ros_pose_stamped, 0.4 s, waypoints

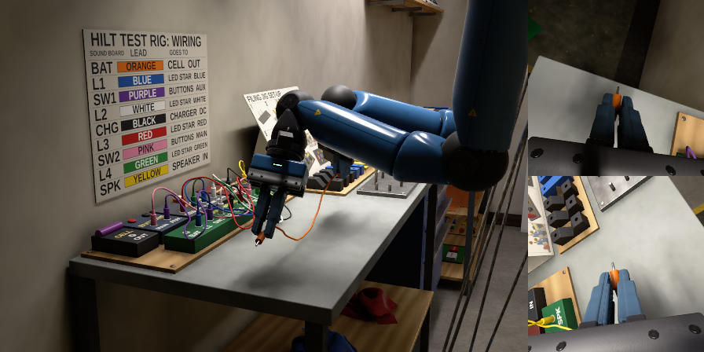R 426 -185 957, 14 -62 -77, -92 20 -33, 11. L 425 265 944, 5 55 -84, 98 12 14, 11. Base. Camera 43 1092 1236, 41 -89 -22, -91 -42 -1
right_pose: {position: {x: 0.4258, y: -0.1849, z: 0.9570}, orientation: {x: 0.549, y: -0.765, z: 0.311, w: 0.131}}
right_gripper: {position: 0.0111}
left_pose: {position: {x: 0.4251, y: 0.2651, z: 0.9441}, orientation: {x: -0.619, y: -0.732, z: -0.235, w: 0.162}}
left_gripper: {position: 0.0110}
base: {forward: 0.0000, left: 0.0000, turn_left: 0.000}

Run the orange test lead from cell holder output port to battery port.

right_pose: {position: {x: 0.4704, y: -0.0903, z: 1.0080}, orientation: {x: 0.459, y: -0.828, z: 0.317, w: -0.062}}
right_gripper: {position: 0.0003}
left_pose: {position: {x: 0.4884, y: 0.2611, z: 1.0073}, orientation: {x: -0.579, y: -0.796, z: -0.171, w: 0.030}}
left_gripper: {position: 0.0000}
base: {forward: 0.0001, left: 0.0000, turn_left: 0.000}
